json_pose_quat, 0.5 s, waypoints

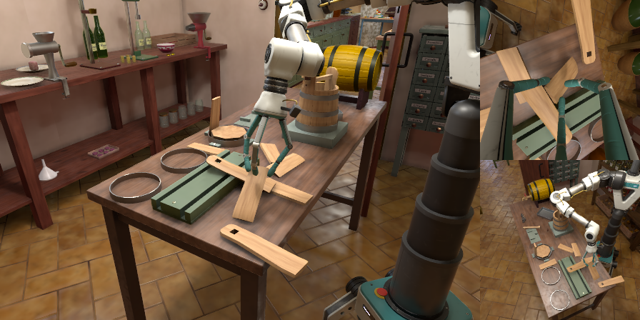R 518 -121 97, 25 20 -95, 96 -17 22, 40, tips 0 -30 199, 15 9 197, -25 19 200. Base. Camera 767 610 517, -24 -86 -45, -96 27 0
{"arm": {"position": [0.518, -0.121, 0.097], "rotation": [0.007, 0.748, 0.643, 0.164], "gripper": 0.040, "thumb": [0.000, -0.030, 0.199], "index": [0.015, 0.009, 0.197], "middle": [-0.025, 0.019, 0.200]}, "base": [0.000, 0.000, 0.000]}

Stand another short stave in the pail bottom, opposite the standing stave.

{"arm": {"position": [0.561, -0.068, 0.132], "rotation": [0.042, 0.752, 0.636, -0.167], "gripper": 0.025, "thumb": [0.000, -0.022, 0.198], "index": [0.014, 0.009, 0.196], "middle": [-0.015, 0.007, 0.196]}}
